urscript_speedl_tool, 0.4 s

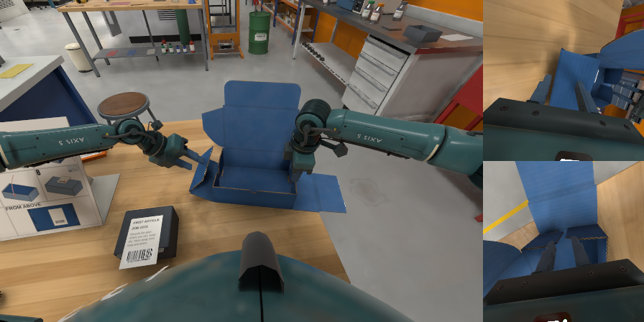R 158 446 373, 2 99 10, -10 10 -99, 31. L -149 455 418, 59 77 22, 80 -59 -8, 47. Base. Head 4 47. Camera 529, 0 73 69, 100 0 0

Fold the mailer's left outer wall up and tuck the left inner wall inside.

speedl(in_tool([0.000, 0.000, 0.000, 0.00, 0.00, 0.00]), a=5) # right
rq_move(181) # right
speedl(in_tool([-0.011, 0.102, 0.042, 0.10, 0.49, 0.05]), a=5) # left
rq_move(136) # left
set_base([0.000, 0.000, 0.000])
set_head([0.00, 0.00])
